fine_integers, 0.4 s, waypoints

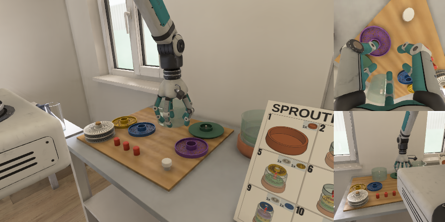R 583 58 140, 0 -1 -100, 0 100 -1, 77, tips 0 -53 147, 41 -13 147, 26 36 147, -25 34 147, -40 -13 147. Base. Camera 81 -386 434, 67 64 -36, 67 -74 -6
58340,5836,13998,-22,31404,-87,7663,0,-5308,14669,4062,-1297,14697,2573,3566,14698,-2462,3389,14686,-4038,-1280,14683,0,0,0

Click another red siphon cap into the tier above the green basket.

51189,12388,10762,-27,31443,-11,4955,0,-3558,14675,2777,-966,14711,1871,2504,14707,-1763,2339,14698,-2843,-963,14696,-2,25,1
